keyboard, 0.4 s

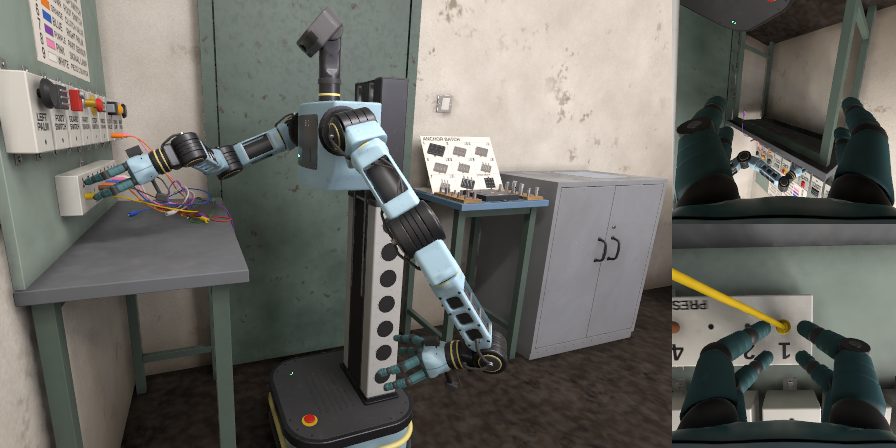R -549 140 884, -87 39 -31, 34 -1 -94, 25, tips 19 -21 131, 19 21 131, -19 21 131, -19 -20 131. L 150 527 805, -83 39 41, -39 12 -91, 112, tips 19 66 131, 19 -66 131, -19 -66 131, -19 66 131. Base. Camera 1101, 1 24 97, 100 -2 0

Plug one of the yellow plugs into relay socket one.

R> d52 r36 w18 i6 l15 x1
